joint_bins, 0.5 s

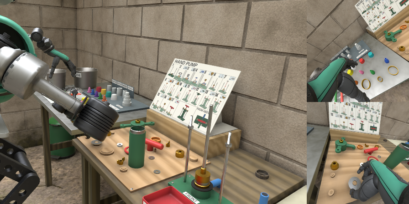R joints 60 30 -95 119 8 -93 133, 409 2 41, 24 32 -92, 83 -55 3, 34, tips 15 13 124, 15 80 125, 6 44 75, -10 40 66, -22 39 60. L joints -10 55 34 138 59 -90 23, 384 349 241, 0 0 -100, -100 0 0, 96, tips 15 12 123, 21 -106 124, 4 -106 125, -12 -107 122, -28 -104 102. Torso joints 262. Camera -24 -956 501, 58 77 -27, 81 -59 6

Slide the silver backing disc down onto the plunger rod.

124 127 126 123 124 132 129 89 128 128 128 128 128 128 128 128 128 128 128 128 128 128 128 128 128 128 128 128 128 128 255 128 128 128 128 128 128 128 128 128 128 128 128 128 128 128 128
